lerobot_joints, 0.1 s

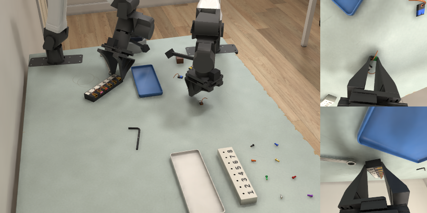R joints 64 14 113 63 122 109, 235 -66 22, 42 -36 -83, 66 75 1, 39. L joints 16 24 98 58 90 54, 380 168 22, 0 -1 -100, -61 80 -1, 17. Camera 1439 -38 731, -81 8 -58, 11 99 -2
{"right_j1.pos": 64.2, "right_j2.pos": 13.7, "right_j3.pos": 113.5, "right_j4.pos": 62.5, "right_j5.pos": 122.4, "right_j6.pos": 108.5, "right_grip.pos": 53, "left_j1.pos": 16.3, "left_j2.pos": 24.5, "left_j3.pos": 97.5, "left_j4.pos": 57.8, "left_j5.pos": 89.6, "left_j6.pos": 53.6, "left_grip.pos": 23}

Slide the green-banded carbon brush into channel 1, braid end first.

{"right_j1.pos": 64.2, "right_j2.pos": 13.7, "right_j3.pos": 113.5, "right_j4.pos": 62.5, "right_j5.pos": 122.4, "right_j6.pos": 108.5, "right_grip.pos": 47, "left_j1.pos": 17.8, "left_j2.pos": 26.7, "left_j3.pos": 94.7, "left_j4.pos": 58.5, "left_j5.pos": 89.7, "left_j6.pos": 40.5, "left_grip.pos": 18}
